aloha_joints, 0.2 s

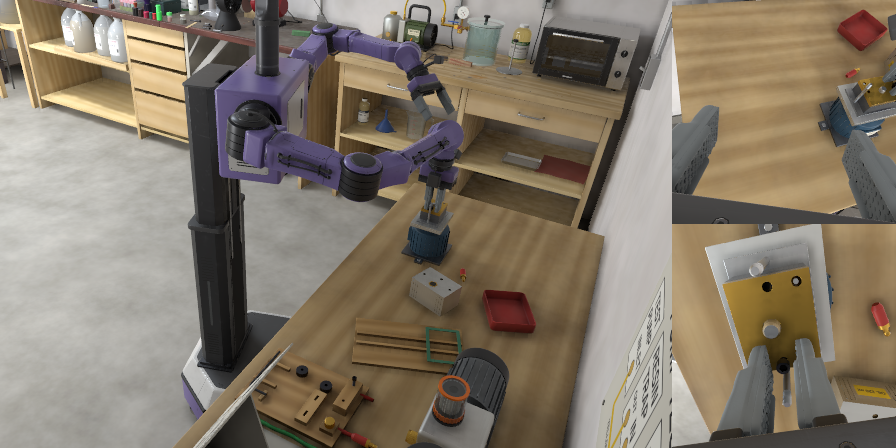R joints 83 20 95 81 46 112 -47, 538 -37 168, 0 0 -100, 95 -31 0, 20. L joints 166 80 21 121 98 48 -24, 525 262 333, 57 -51 -64, -66 -75 0, 94. Torso joints 787. Base. Camera 451 -1417 934, -11 84 -53, 98 17 6
[2.905, 1.396, 0.363, 2.110, 1.708, 0.844, -0.412, 1.00, 1.444, 0.342, 1.666, 1.416, 0.807, 1.961, -0.826, 0.21, 0.787, 0.000, 0.000, 0.000]

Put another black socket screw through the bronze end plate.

[2.905, 1.395, 0.363, 2.110, 1.708, 0.844, -0.411, 1.00, 1.468, 0.346, 1.668, 1.423, 0.817, 1.981, -0.834, 0.21, 0.787, 0.000, 0.000, 0.000]
